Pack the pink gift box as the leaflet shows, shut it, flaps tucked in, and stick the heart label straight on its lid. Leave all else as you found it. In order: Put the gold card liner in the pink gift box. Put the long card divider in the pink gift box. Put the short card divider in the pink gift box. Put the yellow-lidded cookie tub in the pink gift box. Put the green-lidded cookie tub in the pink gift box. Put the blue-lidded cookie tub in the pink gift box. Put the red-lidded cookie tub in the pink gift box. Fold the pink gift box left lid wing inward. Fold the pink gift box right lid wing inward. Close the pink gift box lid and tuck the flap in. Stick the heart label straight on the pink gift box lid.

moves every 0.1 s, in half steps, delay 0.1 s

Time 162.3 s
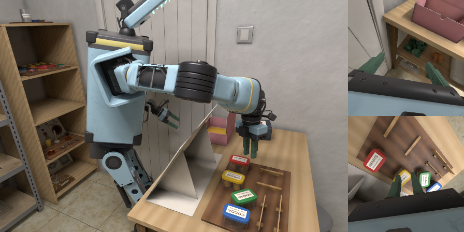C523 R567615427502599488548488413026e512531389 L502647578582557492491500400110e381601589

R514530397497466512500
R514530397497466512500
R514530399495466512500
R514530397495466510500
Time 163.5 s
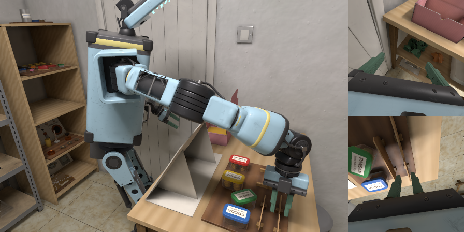C523 R573629377490598482588500452026e509542386 L502647578582557492491500400110e381601589

R512526507500494500500
R519548511500492500500
R515558511500494500500
R506554504
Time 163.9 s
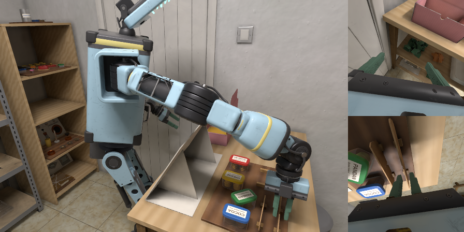C523 R576636379490598481590501456020e512545390 L502647578582557492491500400110e381601589

R500534500
hold
hold
R500500500500500500480
hold
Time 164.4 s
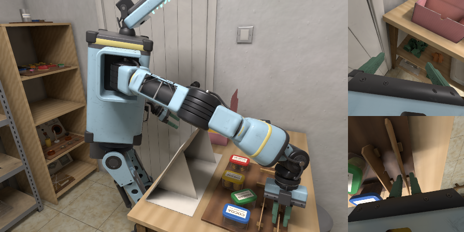C523 R576642379491598481590500456020e514550392 L502647578582557492491500400110e381601589

hold
hold
hold
hold
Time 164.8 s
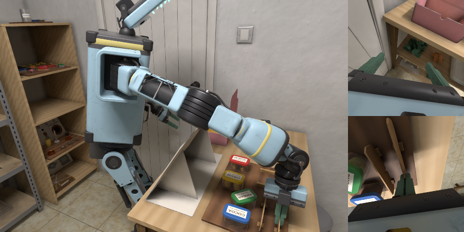C523 R576642379490598482590501456002e514550393 L502647578582557492491500400110e381601589

R502468498e494474492
R502434502
R499410516
R490410534
